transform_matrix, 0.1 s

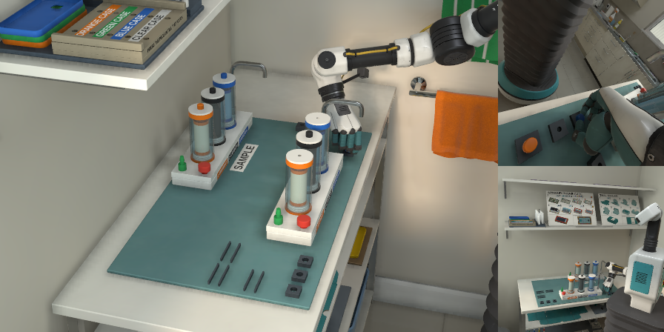R 350 -472 835, 0 2 -100, -1 100 2, 3, tips 18 33 105, 18 59 108, 7 43 71, -10 40 63, -21 39 56. Base. Camera 1284 1123 1889, -33 -79 -51, -92 39 -1
matrix: -1.000 -0.009 -0.001 0.350 -0.009 1.000 0.018 -0.472 0.001 0.018 -1.000 0.835; gripper: 0.003; thumb: 0.018 0.033 0.105; index: 0.018 0.059 0.108; middle: 0.007 0.043 0.071; ring: -0.010 0.040 0.063; little: -0.021 0.039 0.056
base: 0.000 0.000 0.000

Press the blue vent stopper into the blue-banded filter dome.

matrix: -1.000 -0.009 -0.001 0.349 -0.009 1.000 0.017 -0.472 0.000 0.018 -1.000 0.840; gripper: 0.000; thumb: 0.018 0.039 0.103; index: 0.020 0.050 0.104; middle: 0.007 0.043 0.068; ring: -0.010 0.040 0.060; little: -0.020 0.039 0.055
